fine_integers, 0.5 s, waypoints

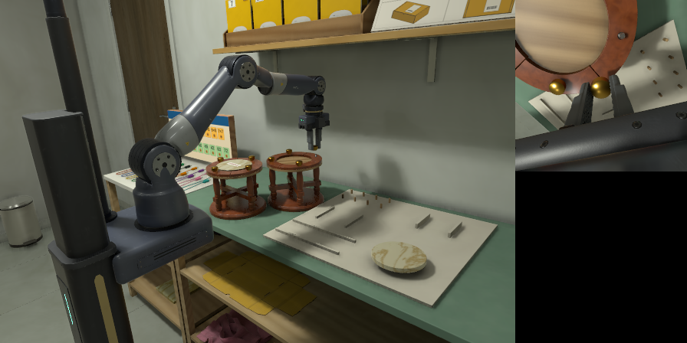R 686 -53 238, -1 0 -100, 97 -23 -1, 25. Base. Camera -380 -884 583, 64 70 -31, 72 -69 -7
68598,-5280,23839,-24542,-19479,104,2471,0,0,0

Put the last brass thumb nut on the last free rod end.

73842,-1969,21249,-19977,-24207,-70,42,-10,-39,0
